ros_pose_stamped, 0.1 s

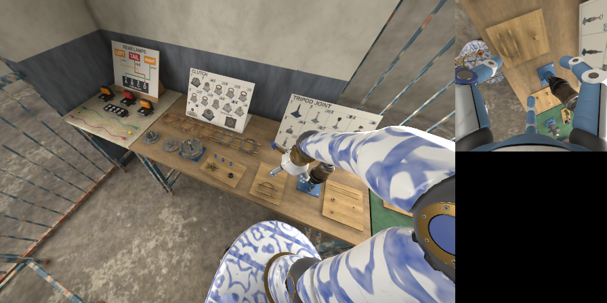R 403 104 1012, 27 3 -96, 65 -74 16, 103, tips 0 -60 146, 51 30 147, -51 30 147. Base. Camera 7 181 1583, 54 25 -81, 42 -91 0
pose: {position: {x: 0.4035, y: 0.1037, z: 1.0123}, orientation: {x: 0.923, y: 0.358, z: 0.134, w: 0.034}}
gripper: {position: 0.1031}
thumb: {thumb_x: 0.0000, thumb_y: -0.0599, thumb_z: 0.1464}
index: {index_x: 0.0514, index_y: 0.0298, index_z: 0.1469}
middle: {middle_x: -0.0514, middle_y: 0.0298, middle_z: 0.1471}
base: {forward: 0.0000, left: 0.0000, turn_left: 0.000}

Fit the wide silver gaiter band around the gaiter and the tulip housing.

pose: {position: {x: 0.3863, y: 0.1303, z: 0.9681}, orientation: {x: 0.929, y: 0.352, z: 0.110, w: 0.025}}
gripper: {position: 0.1032}
thumb: {thumb_x: 0.0000, thumb_y: -0.0599, thumb_z: 0.1471}
index: {index_x: 0.0508, index_y: 0.0295, index_z: 0.1468}
middle: {middle_x: -0.0517, middle_y: 0.0301, middle_z: 0.1471}
